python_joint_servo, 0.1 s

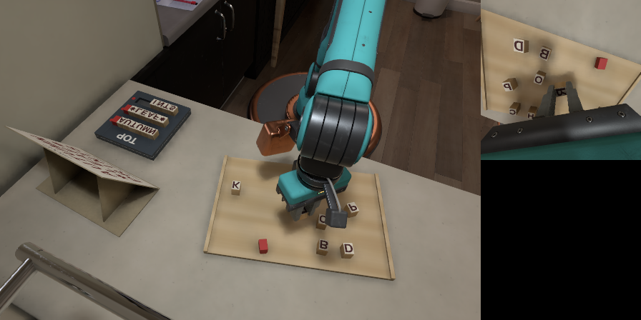R joints 9 11 99 0 70 140, 748 -106 844, 0 0 -100, 51 -86 0, 21. Camera 1045 -190 1363, -61 -8 -79, -15 99 2
arm.servo_j([0.153, 0.196, 1.719, -0.003, 1.223, 2.451])
arm.gripper.move(0.021)

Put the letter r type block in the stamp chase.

arm.servo_j([0.207, 0.164, 1.736, -0.003, 1.239, 2.083])
arm.gripper.move(0.000)
